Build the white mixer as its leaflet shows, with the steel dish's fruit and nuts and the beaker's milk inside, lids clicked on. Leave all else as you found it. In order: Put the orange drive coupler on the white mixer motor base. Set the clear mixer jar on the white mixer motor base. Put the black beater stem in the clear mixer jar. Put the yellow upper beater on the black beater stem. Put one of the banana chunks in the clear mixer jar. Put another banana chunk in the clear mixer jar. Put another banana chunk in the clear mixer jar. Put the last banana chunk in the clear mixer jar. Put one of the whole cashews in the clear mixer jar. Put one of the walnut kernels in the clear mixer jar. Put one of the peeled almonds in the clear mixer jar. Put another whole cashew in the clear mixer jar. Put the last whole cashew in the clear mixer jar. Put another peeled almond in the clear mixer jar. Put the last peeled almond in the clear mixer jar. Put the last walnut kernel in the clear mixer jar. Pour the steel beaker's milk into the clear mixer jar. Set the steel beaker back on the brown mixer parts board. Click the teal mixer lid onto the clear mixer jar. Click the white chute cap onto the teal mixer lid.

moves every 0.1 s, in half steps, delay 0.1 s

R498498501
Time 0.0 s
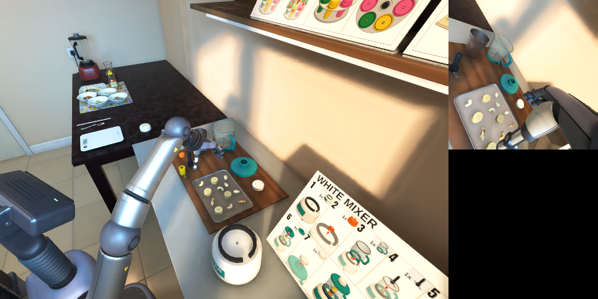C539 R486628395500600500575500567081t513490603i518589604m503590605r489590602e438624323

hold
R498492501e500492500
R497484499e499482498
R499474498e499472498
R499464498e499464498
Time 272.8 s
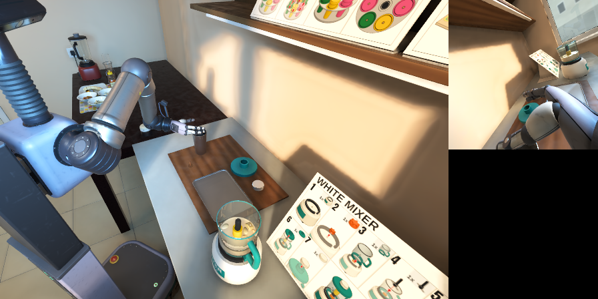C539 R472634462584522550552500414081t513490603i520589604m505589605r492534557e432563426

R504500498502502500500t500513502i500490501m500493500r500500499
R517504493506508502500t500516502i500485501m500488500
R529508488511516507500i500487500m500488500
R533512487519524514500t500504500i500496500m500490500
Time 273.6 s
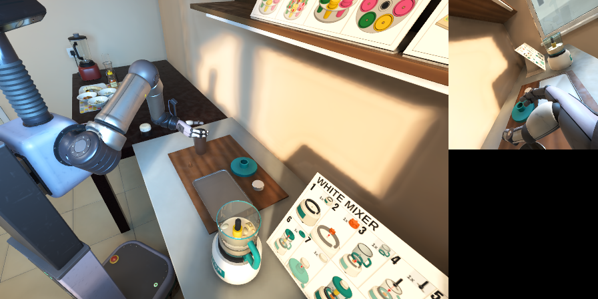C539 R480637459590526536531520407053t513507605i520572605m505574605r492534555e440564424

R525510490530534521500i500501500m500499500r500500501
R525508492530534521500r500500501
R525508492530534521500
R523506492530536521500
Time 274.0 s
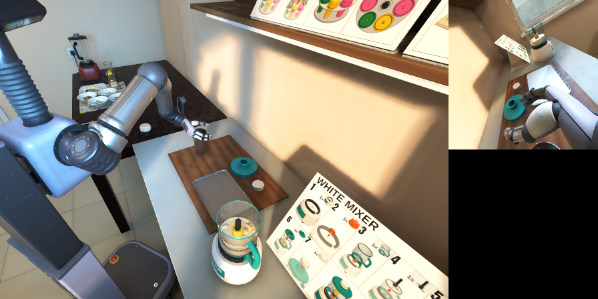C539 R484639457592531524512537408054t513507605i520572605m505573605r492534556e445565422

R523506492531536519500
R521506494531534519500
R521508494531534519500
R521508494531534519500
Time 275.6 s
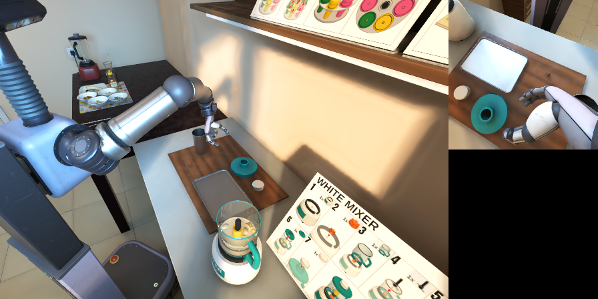C539 R500646451573567484432570479054t513506605i520573605m505573605r492534556e469569402

R521506492529538516500
R523506492529538516500
R523506492527538516500
R523506492527538516500
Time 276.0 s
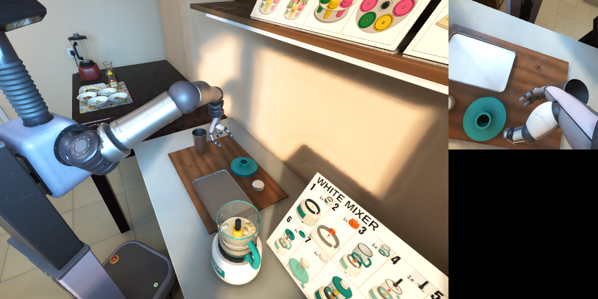C539 R503647450563575481424565503054t513506605i520573605m505573605r492534556e472570397

R523506492527540518500
R521506490527540518500
R523506490525540518500
R523506490525540516500e524526458
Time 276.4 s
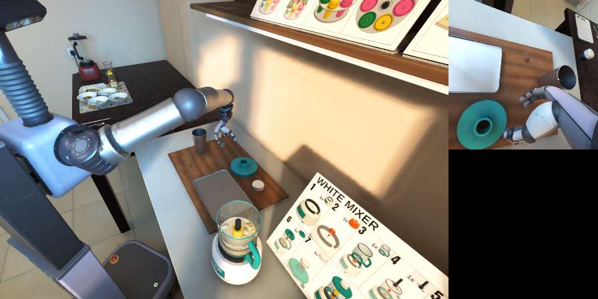C539 R507649448549585480422553533054t513506605i520573605m505573605r492534556e477574389

R523508490525540516500
R523508490525540518500
R525508490525540518500
R525508490523540518500
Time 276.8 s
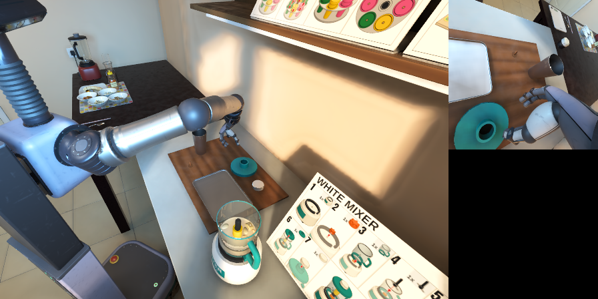C539 R510651447537591482427541554054t513506605i520573605m505573605r492534556e479577384

R525510490523540518500
R525510488521540518500
R525512488521542518500
R527514488521542518500
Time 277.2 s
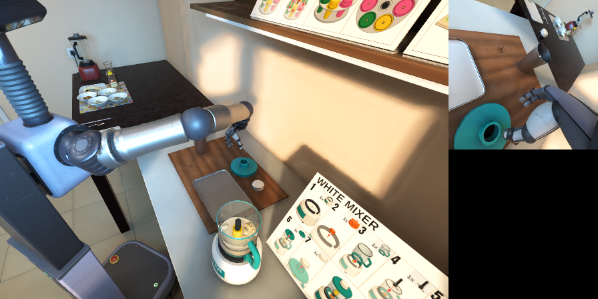C539 R515653445522597487440524577054t513506605i520573605m505573605r492534556e482582377

R527514488521542518500
R529516486521542518500
R529518484519542518500
R531522485517544517500
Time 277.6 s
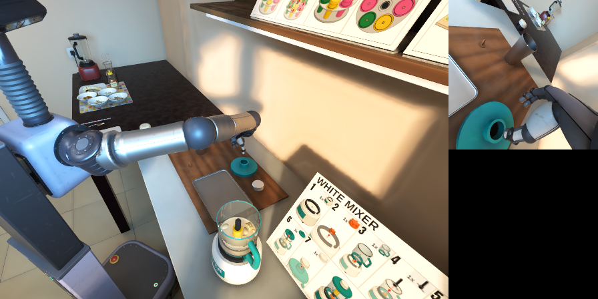C539 R519656443509599495459509591054t513506605i520573605m505573605r492534556e483586372

R531528486513540517500
R529536486509532513500
R521540490505520508500
R512536495
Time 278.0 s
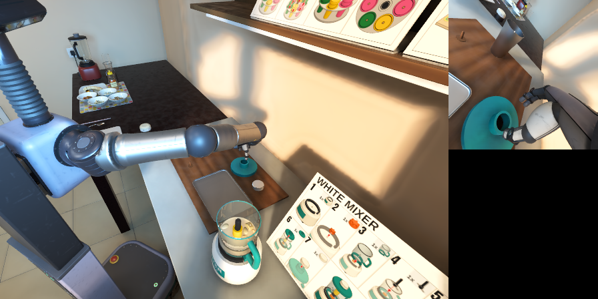C539 R524662441500600500478500597054t513506605i520573605m505573605r492534556e484590371

R504526498502504500500
R500516500
R498508500
hold
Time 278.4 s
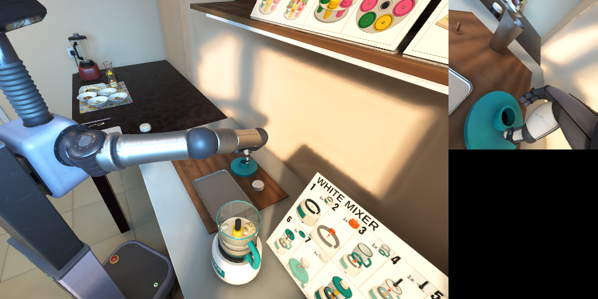C539 R525665441500600500479500598054t513506605i520573605m505573605r492534556e484592372

hold
hold
R494506496
R491516493
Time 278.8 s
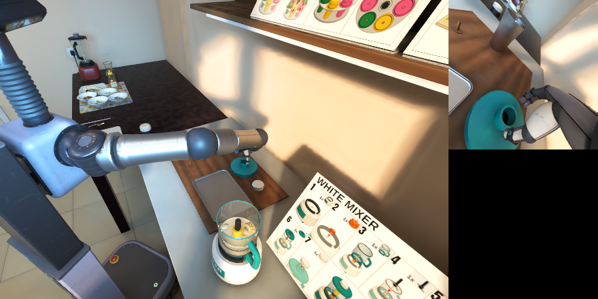C539 R525666441500600500479500598054t513506605i520573605m505573605r492534556e484592372

R491526491
R493530493
R494528496
R496522498
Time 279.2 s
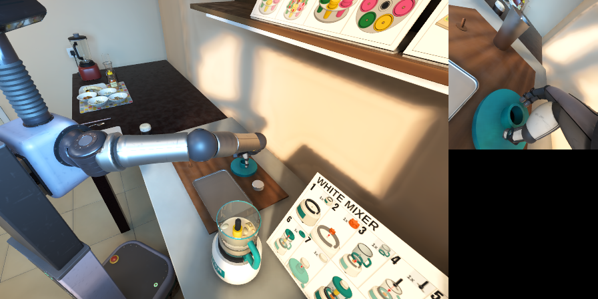C539 R524671440500600500479500598054t513506605i520573605m505573605r492534556e484594371

hold
hold
R498500500
hold
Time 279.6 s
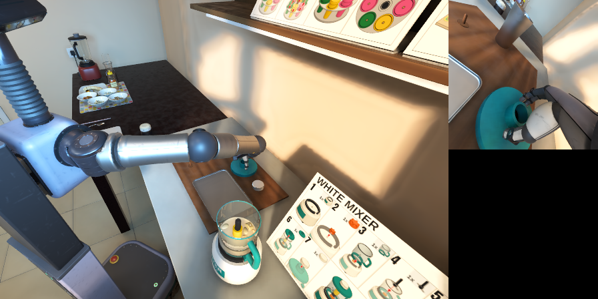C539 R524672440500600500479500598054t513506605i520573605m505573605r492534556e484595372

hold
R498498500498500500500t500502500i500496500m500496500
R498498500498498502500t500503500i500495500m500495500
Ri500495500m500495500
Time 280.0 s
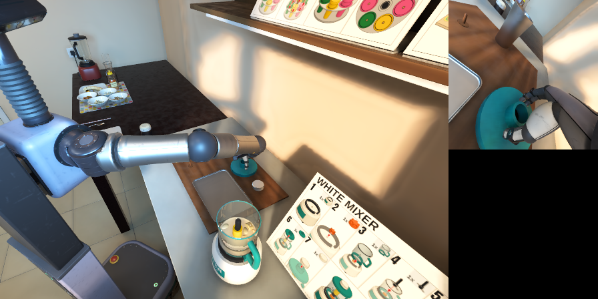C539 R524673440500600500479500598050t513508605i520570605m505570605r492534556e484595372

R498498500500496500500t500503500i500495500m500495500
R498498500500496500500t500503500i500495500m500495500
R498498500500496500500t500504500i500495500m500495500
R498498500500496500500i500495500m500495500
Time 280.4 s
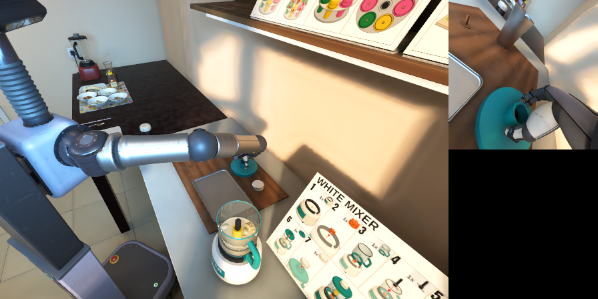C539 R524673440499600500477500597040t513511605i520564605m505564606r492534556e484595373

Rt500504500i500495500m500495500
Rt500501500i500499500m500499500
Rt500510498i500497499m500496498r500500499
Rt501519496i499493498m500493497r500500497
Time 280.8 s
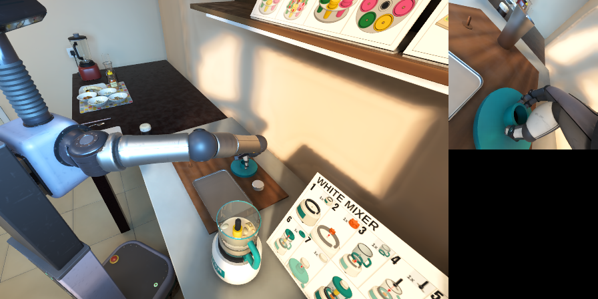C539 R524673440500600500476500597038t513512605i520562605m505562606r492534556e484596373

Rt501524494i499489497m500490496
R498490500t501522495i499489498m500489497
R496476500500502498500t501523495i499487498m500487497r500500498
R496456500500510498500r500500498
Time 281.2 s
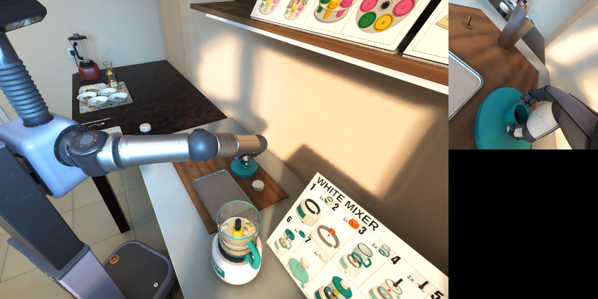C539 R524672440500600500476500597035t513514604i520561605m505562605r492534553e484595373

R496436500500520498500i498488497r500500498
R498422500500532500500
R498414500502542500500t502524494m500488496r500500498
R496412500502546500500
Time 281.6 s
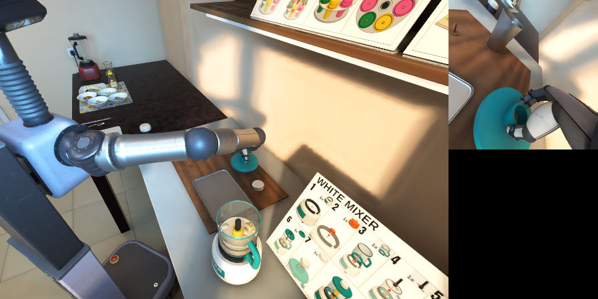C539 R524660440500600500491500600035t512513605i520560605m505561606r492534550e484587366

R496414498500548500500e490452451
R496416498500550500500t503524494r500501498
R496420496500550500500
R497424494500550500500
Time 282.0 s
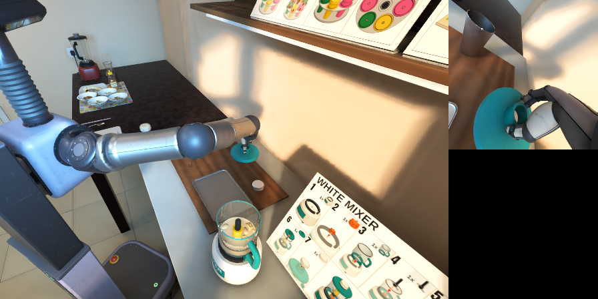C539 R524647439501600500519500598035t513514605i520561605m505561606r492535548e481579359

R495426490500550500500
R495430486500550500500r500501499
R496432480500550500500
R494436475500550500500
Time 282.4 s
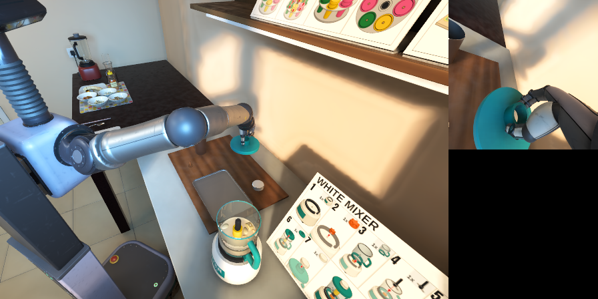C539 R523637438501600500543500590035t514514605i520561605m505561606r492535547e478569357

R494440471500552500500
R495442467500552500500
R495446463500550500500
R493450461500550500500
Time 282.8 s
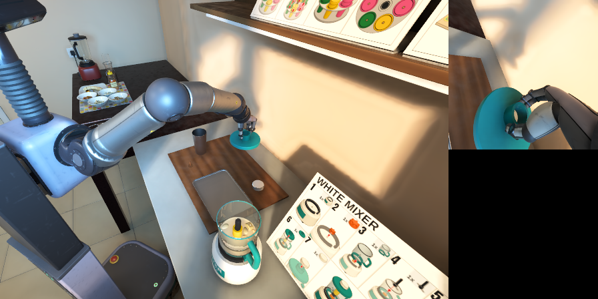C539 R523627433500600500567500574035t514514605i520561605m505561606r492536547e470554359

R491454457500550500500
R492460455500550500500
R492462453500550500500t500523494e437448529
R490468453500550500500e439456529
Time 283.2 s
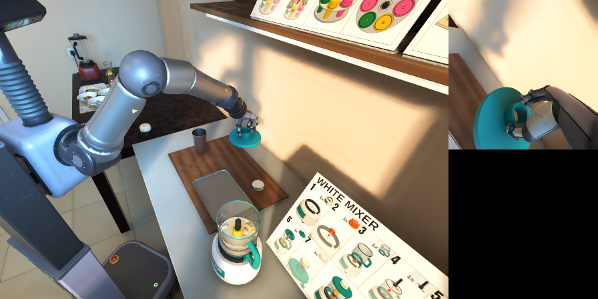C539 R522620425500600500587500549035t514514604i520561605m505561606r492536547e456539365

R490470451500550500500
R490474449500550500500
R490476447500550500500
R490480447498550500500e444476544
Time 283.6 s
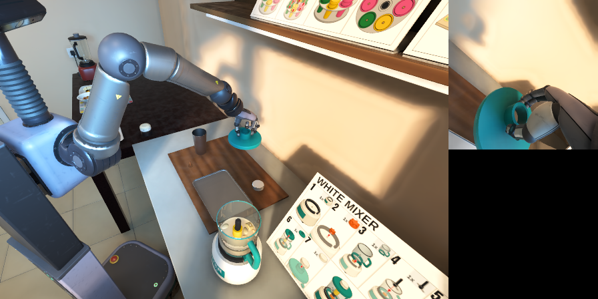C539 R520615417500600500597500523035t513514604i520561605m505561606r492536547e446533370

R490482447498550500500e448480546
R490484447498550500500
R490486447500548500500
R490488445500548500500
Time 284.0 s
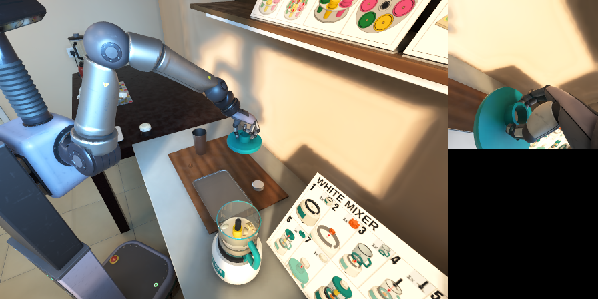C539 R519613408500600500600500494035t513514604i520561605m505561606r492536547e438530377

R491488443500550500500e465496541
R490486445500550500500
R488486447500550500500
R488488447498550500500t502524494m499488495
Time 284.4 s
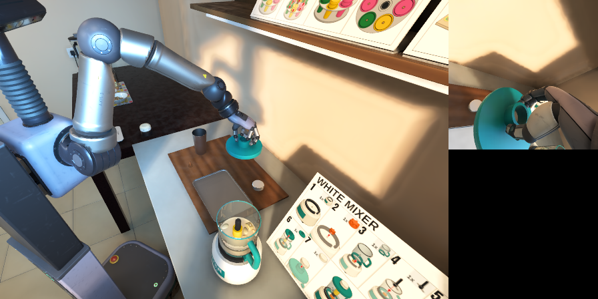C539 R518611398500600500594500466035t513514604i520561605m505561606r492536547e433530383

R491488443498550500500e483506535
R491488443498550500500e485508537
R490488445500548500500e489508533
R488486445500548500500e496506526
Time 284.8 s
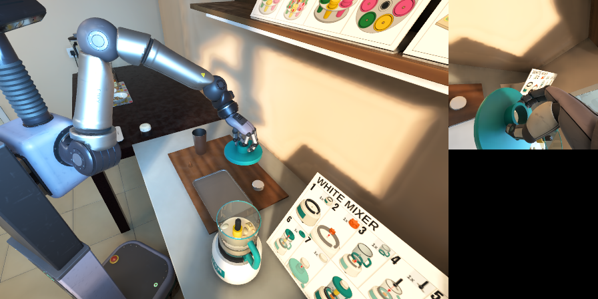C539 R516609389500600500581500441035t513514604i520561605m504561605r492536547e431531389

R489486443500550500500e501506518
R489486441500550500500e505506512
R489488439500550500500e509506511
R489488439498550500500e511506509
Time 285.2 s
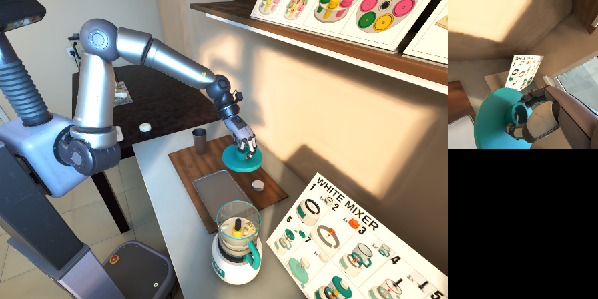C539 R515607379500600500561500420035t513514604i520561605m504561605r492536547e431532391

R489488439498550500500
R489486437498550500500
R489486437500548500500
R489486435500548500500
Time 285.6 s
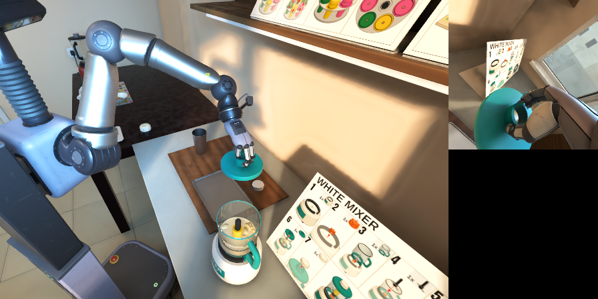C539 R513605369500600500535500406035t513513604i520561605m504561605r492536547e434533392

R487486433500548500500
R488486431500550500500
R488486427500550500500
R486488423500550500500
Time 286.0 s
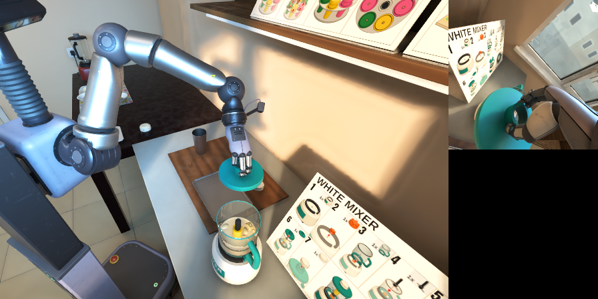C539 R512604359500600500511500401035t513513604i520561605m504561605r492536547e437534391

R487490419498550500500
R485492418498548500500e536508475
R487496419498544500500
R486504427500536500500
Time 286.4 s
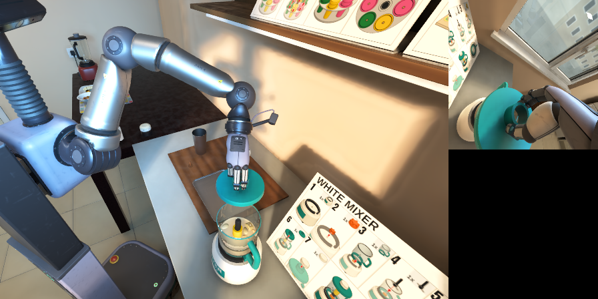C539 R510602345500600500483500401035t513513604i520561605m504561605r492536547e442535389

R489514441500526500500
R491520461
R496522480
R497518494498502500500
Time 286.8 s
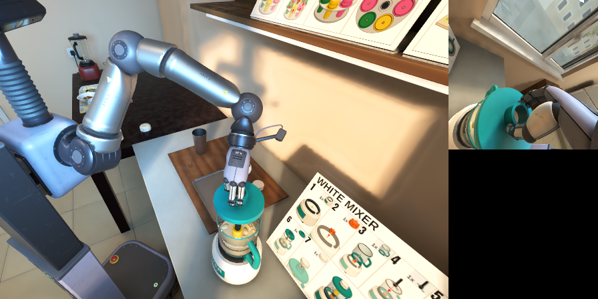C539 R509605335500600500469500405035t513513604i520561605m504561605r492536547e448537384

R498512500
R498506502
hold
hold
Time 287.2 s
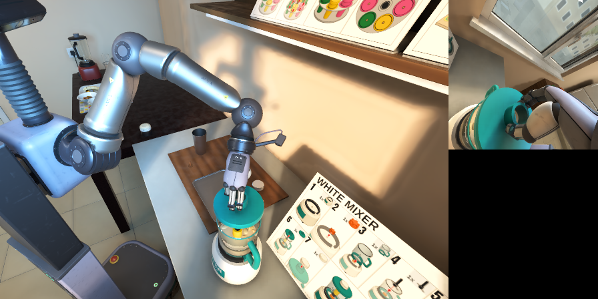C539 R509607335500600500469500405035t513513604i520561605m504561605r492536547e449537385

Rt501523494m501489496
R498498500
hold
R498500500
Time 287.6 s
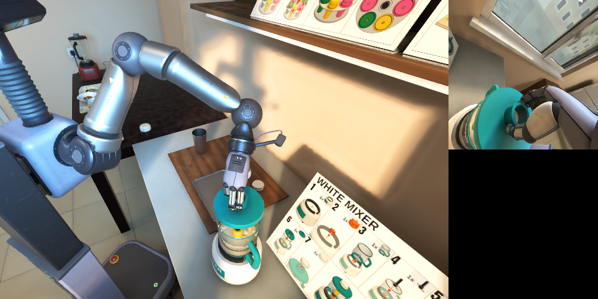C539 R509607335500600499469500405035t513513604i520561605m506561605r492536547e449537385

R500514500
R500528498
R502540498
R502542498
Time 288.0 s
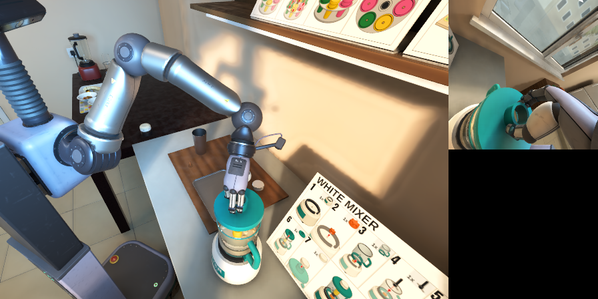C539 R509611335500600499469500405035t513513604i520561605m506561605r492536547e451538385

R500538500
R498530502
R498518502
hold
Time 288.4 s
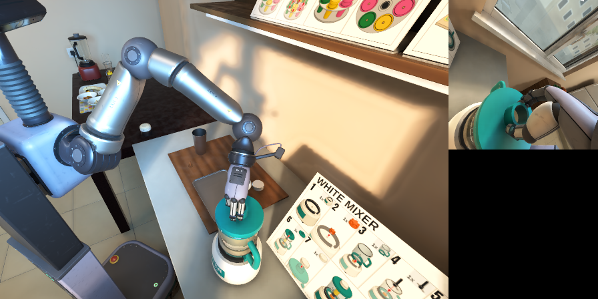C539 R509617335500600500469500405035t513513604i520561605m506561605r492536547e453540386

hold
hold
hold
R498498500
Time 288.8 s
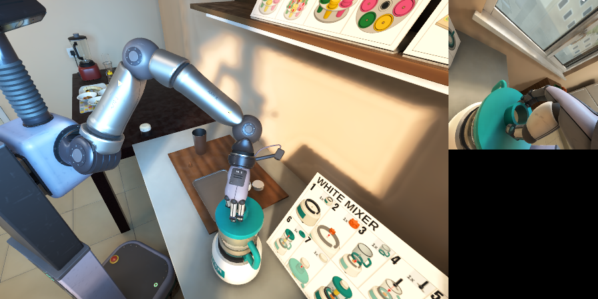C539 R509617335500600500469500405035t513513604i520561605m506561605r492536547e453540386

R498502500
R498504500
R498506500
R498508502
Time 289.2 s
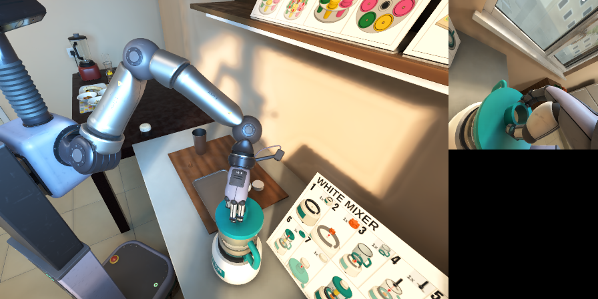C539 R509618334500600499469500405035t513513604i520561605m506561605r492536547e454541386

R498508502
R498508502
R498508500
R498508500e505500492
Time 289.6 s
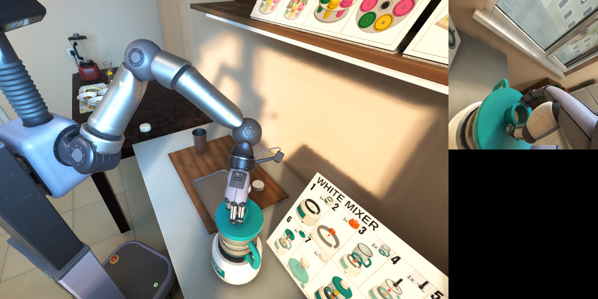C539 R509619335500600499469500405035t513513604i520561605m506561605r492536547e454541386

R498506500
R498504502
R498504502
R500504502
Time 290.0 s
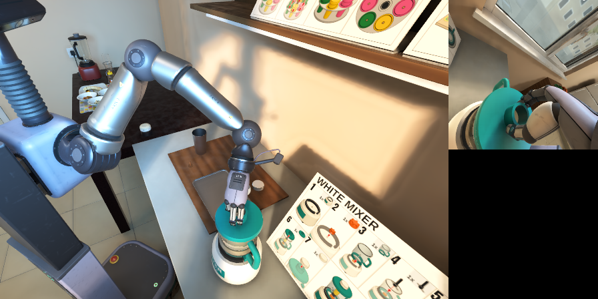C539 R509621334500600499469500405035t512513604i520560605m506561605r492536547e455541385

hold
hold
R500498502t503524495
hold
